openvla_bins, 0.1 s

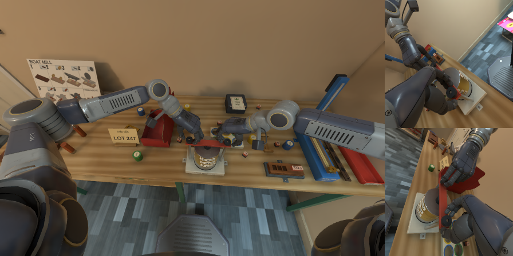R 143 55 589, 1 60 80, -87 -39 31, 34, tips 15 23 124, 24 71 125, 6 71 125, -10 40 63, -21 39 57. L -12 44 597, 0 60 80, -94 -27 20, 34, tips 15 -22 125, 24 -71 126, 6 -71 126, -10 -41 65, -21 -39 58. Base. Camera 712, 0 -60 -80

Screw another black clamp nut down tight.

128 128 128 128 110 106 89 128 128 128 128 128 128 128 128 128 128 128 128 128 128 129 128 128 128 128 110 105 90 128 128 128 128 128 128 128 128 128 128 128 128 128 128 128 128 128 128
